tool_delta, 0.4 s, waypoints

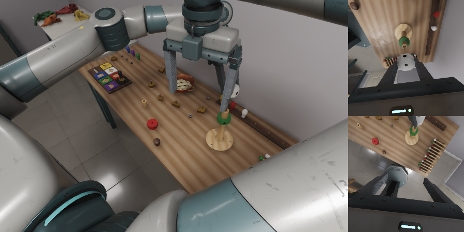R 43 304 344, 0 100 0, 85 0 -53, 128. L 193 456 553, 24 93 -28, 76 0 65, 58. Base. Camera 803, -4 74 67, 100 5 0

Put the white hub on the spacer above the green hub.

R500500500500500500500 L504500509500500500490 B500500500
